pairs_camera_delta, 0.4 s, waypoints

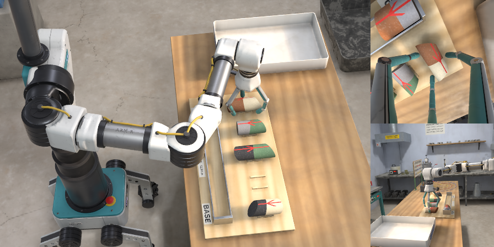R 206 -59 1754, 4 51 86, 82 -51 27, 81, tips 0 -46 199, 41 24 200, -41 24 200. Camera 2228, -6 -59 -80

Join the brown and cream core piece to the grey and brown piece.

position x=-1 y=-7 z=+2 rotation rx=-23.4 ry=+2.6 rz=-0.3 grip=-1 thumb thumb_x=+0 thumb_y=+0 thumb_z=+0 index index_x=+0 index_y=+0 index_z=+0 middle middle_x=+1 middle_y=-1 middle_z=+0
